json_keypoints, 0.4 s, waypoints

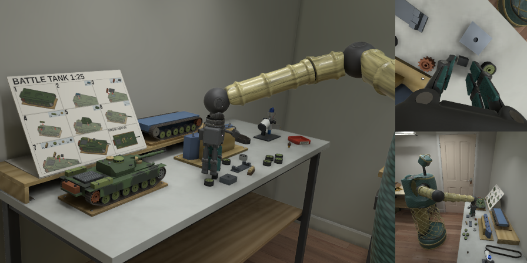R 762 -335 38, 0 0 -100, -27 96 0, 35. Camera 119 772 512, 52 -81 -26, -83 -55 7
{"arm": {"points": [762.0, -335.1, 158.1, 769.3, -361.8, 38.1, 754.6, -308.7, 38.0]}}

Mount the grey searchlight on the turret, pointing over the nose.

{"arm": {"points": [761.5, -335.2, 147.6, 768.9, -362.2, 27.7, 754.0, -308.6, 27.6]}}
